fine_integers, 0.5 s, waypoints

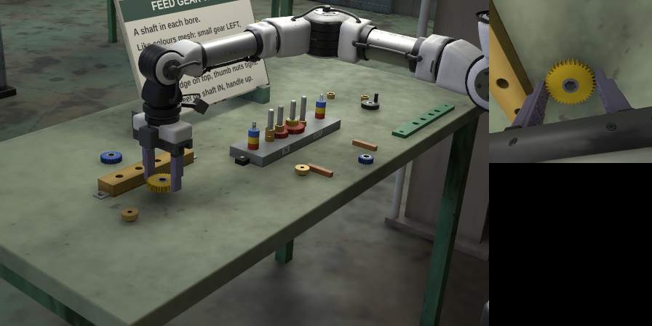R 715 373 857, 0 1 -100, -100 -1 0, 60. Base. Camera -115 1161 1411, 57 -71 -41, -77 -64 4
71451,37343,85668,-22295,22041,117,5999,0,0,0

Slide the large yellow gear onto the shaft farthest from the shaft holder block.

71600,20256,92892,-23994,20171,78,5001,-22,12,-1
